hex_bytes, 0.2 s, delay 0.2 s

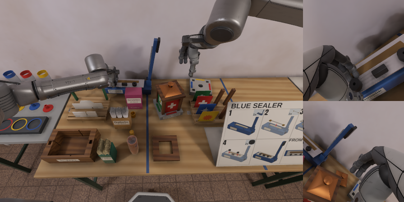R 136 331 445, 0 100 0, -15 0 99, 64, tips 12 11 134, 26 91 135, 7 91 136, -11 43 71. L -221 572 611, 1 100 -1, -2 -1 -100, 31, tips 15 -27 134, 26 -74 135, 7 -74 135, -11 -44 71. Base. Head 2 50. Camera 655, 0 77 64, 100 0 0

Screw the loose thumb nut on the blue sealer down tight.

7FA8018028008008006138008008008008008008008008008008008007FF7FB7FF7FE7F2301B48800800800800800800800800800800800800800800800800800
